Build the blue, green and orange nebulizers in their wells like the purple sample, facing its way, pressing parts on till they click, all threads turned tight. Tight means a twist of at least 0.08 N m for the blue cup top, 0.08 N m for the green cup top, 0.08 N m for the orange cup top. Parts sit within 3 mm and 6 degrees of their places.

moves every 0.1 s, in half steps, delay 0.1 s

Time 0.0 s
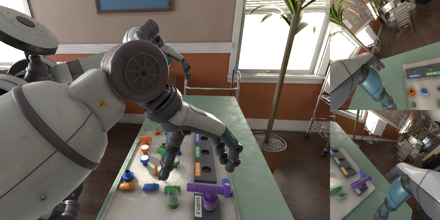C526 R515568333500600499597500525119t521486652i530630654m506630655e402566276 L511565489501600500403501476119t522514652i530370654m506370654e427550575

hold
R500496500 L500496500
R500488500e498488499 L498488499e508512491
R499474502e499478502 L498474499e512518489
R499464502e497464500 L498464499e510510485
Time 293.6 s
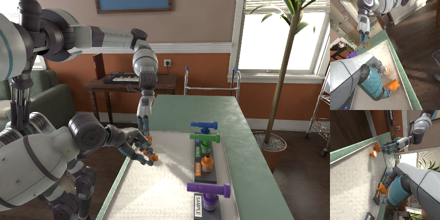C526 R484607389570571489515501599009t521537653i523579655m509555579e353593310 L472623460500600500500500600042t522473653i530411654m506411654e455528590

L497546500e505518491
L498548499e506518492
L501540498e506518489
L499530502e502514494
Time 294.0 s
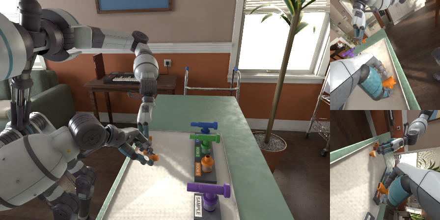C526 R484608389570571489515501599009t521537653i523579655m509555579e353593310 L471632459500600499500501600042t522473653i530411654m506411654e456531589

L500516500e501506498
Rt504518495m500501499
hold
hold
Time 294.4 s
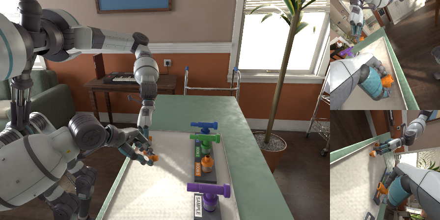C526 R484608389570571489515501599009t522537653i523579655m509556579e353593310 L471635459500600499500501600042t522473653i530411654m506411654e457533588

hold
Rt502521493i503480493 Lt500498500i500501500m500501500
Rt502526492i504475491 Lt500495500i500504500m500505500
Rt503526491 Lt500495500
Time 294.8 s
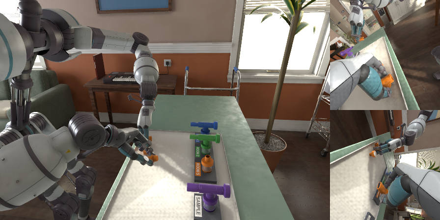C526 R484607389570571489515501599009t522538653i523579654m509556578e353593310 L471635459500600499500501600041t522472653i530411654m506411654e457533588

Rt503527491i504474490 Lt500495500i500504500m500505500
Lt500496500i500504500m500505500
Lt500496500i500504500m500505500
Lt499496500i500505500m500505500
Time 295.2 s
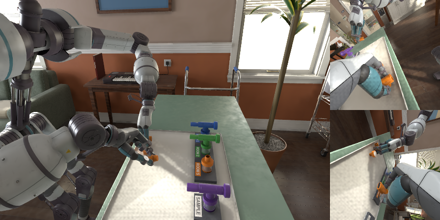C526 R484608388570571489515501599009t522538653i523578654m509556578e353593310 L471635459500600499500501600028t522466653i530417654m506418654e457533588

Lt499496500i500505500m500505500
Lt500496500i500505500m500505500
Lt500499500i500501500m500501500
Lt501488496i500505498m500502498
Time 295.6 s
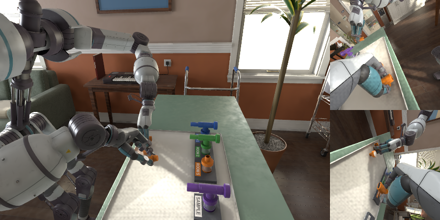C526 R484607388570571489515501599009t522538653i523578654m509556578e353593310 L471635459500600499500501600022t521464654i530421655m506423655e457533588

Lt502478493i500512496m500505497
Lt503472490i500517494m501509496
L501492498
L505480497i499517494m500510496
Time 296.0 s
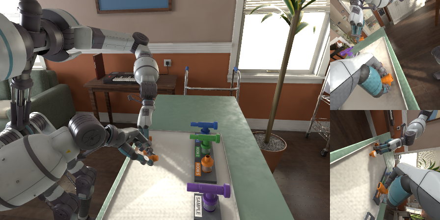C526 R484608389570571489515501599009t522538653i523578654m509556578e353593310 L471635459500600499500501600019t522461653i530422654m506422654e457533588

L520458485500502500500
L534442471500504500500
L553428453500508500500
R502500501 L572422440500508500500e554460446
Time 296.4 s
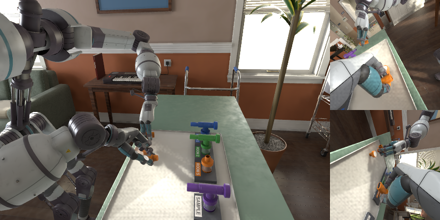C526 R484607389570571489515501599009t522538653i523578654m509556578e353593310 L476625456500600499502501600019t522461653i529422654m505422654e459530586

R507502508 L584420432500510500500e560458435
R512506520 L586424428502510501500
R522514543 L588436427500510500500
R532518565 L588454427501512498500
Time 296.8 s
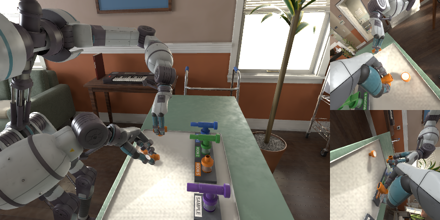C526 R486608391570571489515501599009t522538653i523578654m509556578e355595312 L493609441499600500509500600019t522461653i529422654m505422654e471522574

R543524584e562566576 L586478428501512498500e550502417
R548526590e564566586 L586496428500510500500e546510411
R543526587502500501500 L588508427498510499500e540520409
R536520573 L588512427498510499500e537526404
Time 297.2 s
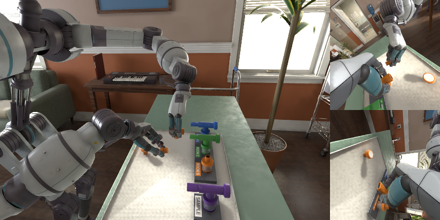C526 R495614408569571489515501599009t522538653i523578654m509556578e367607326 L511605426499600500518500598019t522461653i529422654m505422654e481523556

R524512550 L586514428500510497500e534528401
R513508529 L584514429500510497500e529528397
R504504511 L576514435501510498500e523526402
L567510443500508497500t502474491i500518494e516520410
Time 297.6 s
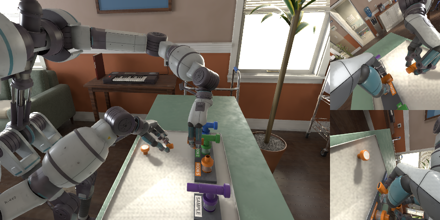C526 R499616418569572489515500599009t522538653i523578654m509556578e375614337 L529608411499600500526500597019t522461653i529422654m505422654e488529535

L547514461
L529514477500502497500
L513514493
hold
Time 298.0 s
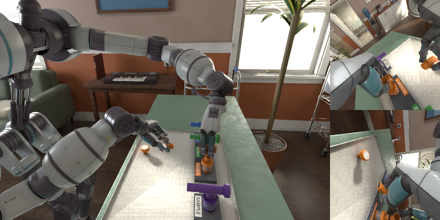C526 R499617418569571489515500599009t522538653i523578654m509556578e375613337 L538610404499600500529500596019t521461653i530422654m505422654e491533521

hold
L498500499501500498500
hold
hold
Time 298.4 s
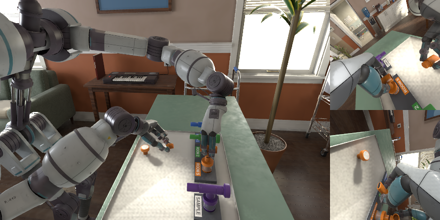C526 R499616418569571489515500599009t522538653i523578654m509556578e375613337 L539611404500600500529499596019t521461653i530422654m505422654e491533520

L500500503497504500500
L502500504497506500500
L500504503497502500500
L500508500499496502500
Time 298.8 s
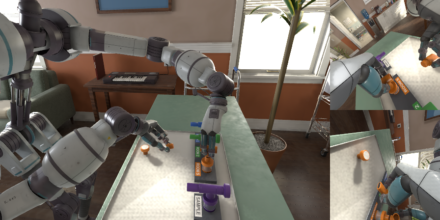C526 R499617418569571489515500599009t522538653i523578654m509556578e375613337 L539611404500600499531501595019t521461653i530422654m505422654e491534520

L499512502499490502500
L500512500500486500500
L500510500500484500500
L500508500500486500500
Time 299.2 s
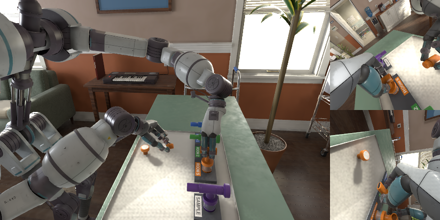C526 R499616418569571489515500599009t522538653i523578654m509556578e375613337 L539613404500600499524501597019t521461653i530422654m505422654e490535521

L499510502500492500500
L500512500
L500512500
L500510500e501498498
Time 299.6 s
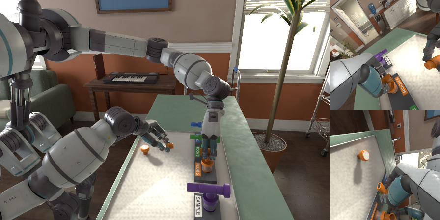C526 R499616418569571489515500599009t522538653i523578654m509556578e375613337 L539615404500600499519501598019t521461653i530422654m505422654e490535523

L500510500
L500508500
L498506499t501475491
hold
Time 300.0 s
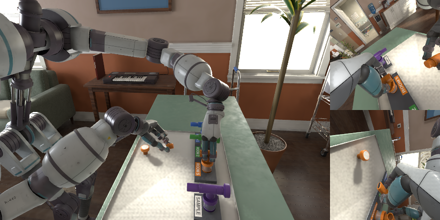C526 R499616418569571489515500599009t522538653i523578654m509556578e375614337 L539617404500600499519501598019t521461653i530422654m505422654e490536522

hold
hold
L500510500
L500518500
L500524500
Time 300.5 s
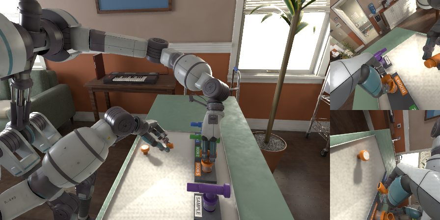C526 R499616418569571489515500599009t522538653i523578654m509556578e375613337 L539617404500600499519501598019t521461653i530422654m505422654e490536522

L502530501
L502532501t504473491i500516494m501509497
L500534503
L500534503
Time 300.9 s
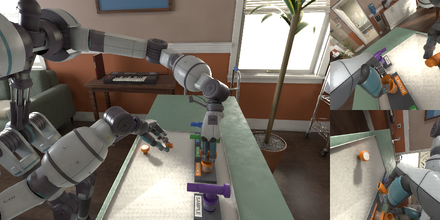C526 R499616418569571489515500599009t522538653i523578654m509556578e375613337 L538617404500600498519502598019t521462652i530423654m505423653e490537522

L500532503
L502526501
L502518501
L502510501
L500502503
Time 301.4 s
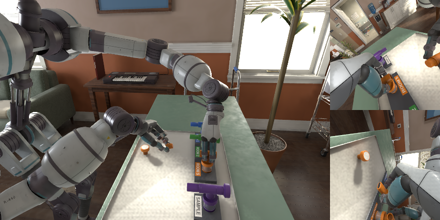C526 R499617418569571489515500599009t522538653i523578654m509556578e375614337 L539617404500600498519501598019t521462652i530423654m506422654e490537522

hold
L500502500
hold
hold
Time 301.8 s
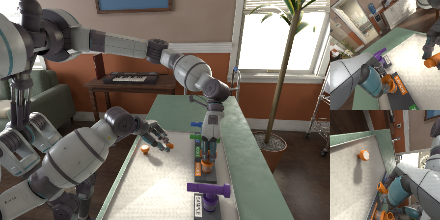C526 R499616418569571489515500599009t522538653i523578654m509556578e375614337 L539617404500600499519501598019t521462653i530422654m506422654e490537522

R511500493500500503500
R524500486502502507500
R546498475507502513500
R565498468509504520500
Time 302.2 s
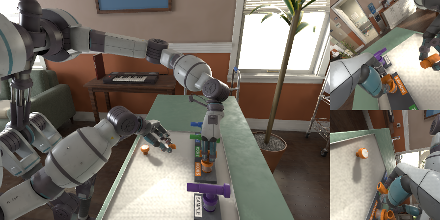C526 R502616416567574490516500599009t522538653i523578654m509556578e377613337 L539617404500600499519501598019t521462653i530422654m506422654e490537522

R582496459511504524500
R587496460512504523500e581478504
R573498467509502518500e565482509
R550500479505500509500
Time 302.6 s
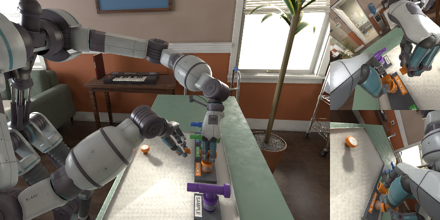C526 R518616408554584495519494598009t522538653i523578654m509556578e393608336 L539617404500600499519501598019t521461653i530422654m506422654e490537522

R526498490502500504500
hold
hold
hold
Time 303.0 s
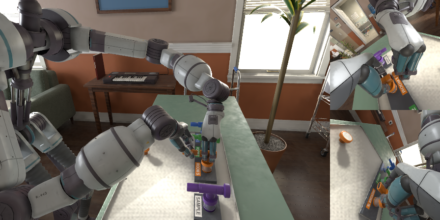C526 R523616406551586496519493598009t522538653i523578654m509556578e399606337 L539617404500600499519501598019t521461653i530422654m506422654e490537522

hold
hold
R501502498
R501504498
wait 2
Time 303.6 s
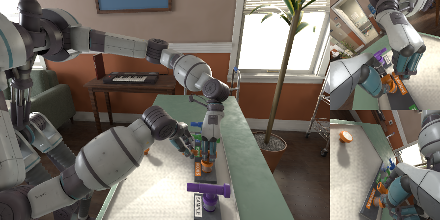C526 R523616406551586496519493598009t522538653i523578654m509556578e399606337 L539617404500600499519501598019t521461653i530422654m506422654e490537522

hold
R503500500
R506500499503502500500
R506500499
R506500499
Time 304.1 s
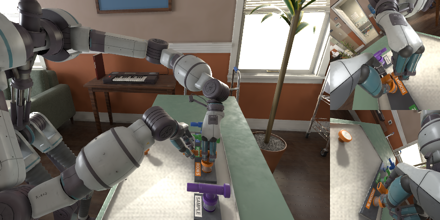C526 R524616406551586496520492598009t522538653i523578654m509556578e399606337 L539617404500600499519501598019t521461653i530422654m506422654e490537522

R508500499
R508500499
R508500499500498500500 L500504500500498500500
R508498499
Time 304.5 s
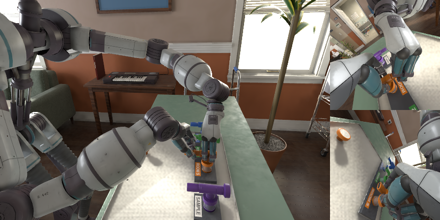C526 R525616406552586496520492598009t522538653i523578654m509556578e400606338 L539617404500600499519501598019t521461653i530422654m506422654e490537522

R507500498500496500500 L497504500500496500500
R508500496500492500500 L496504502500492500500e501490508
R510498498500492500500 L494504501500490500500
R510498498500492500500 L494504501500492500500
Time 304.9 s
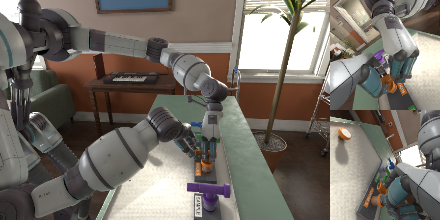C526 R527616406552586499515492598009t522538653i523578654m509556578e402605337 L539617404501600499515501599019t520462652i530423654m506422654e490536523

R510500498500492500500 L493504499499494502500
R510500498 L493504499499494502500
R508500499
L496504499502502501500
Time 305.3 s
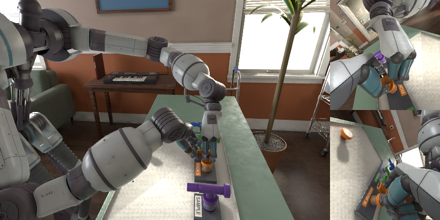C526 R528616405551586501511492599009t523537653i523578654m509556578e404604337 L538617404501600498510502599019t519462652i530423654m506422654e490535525

R504500501498506499500 L498504499502506501500
R502502501498510499500 L498504499500510500500
R499502502501510498500 L498504499499510502500
R499502502501508498500 L500504500499508502500
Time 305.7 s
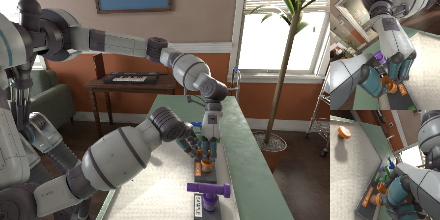C526 R528616405552586498516493598009t523538653i523578654m509556578e403604337 L538617404501600498515501599019t520462653i530423654m506422654e490535524

hold
R500500500500502500500 L501504498500502500500
hold
hold
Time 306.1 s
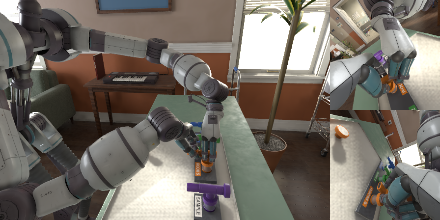C526 R528616406552585497518492598009t522538653i523578654m509556578e402605338 L539617404500600498517502598019t521462653i530423654m506422654e490536523

Rt502520494i503480494
Rt501507498i501493498
Rt500499500i500501500
R500500500
hold
Rt500499500i500500499
R500496500t500498500i499502500
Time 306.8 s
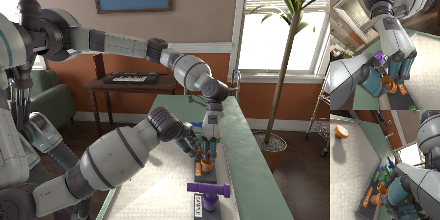C526 R528616406552585497518492598013t522535653i523580655m509556578e402605338 L539617404500600498518502598019t521462653i530423654m506422654e490536523

R497490500t500493500i499507500m500499504
R485476503500498497500t500490500i499511500m500498508
R470468509498494496500t500488500i499512500m500498509 Lt505473491i499516495m500510496
R452474521498490493500t499491500i499509500m500499509
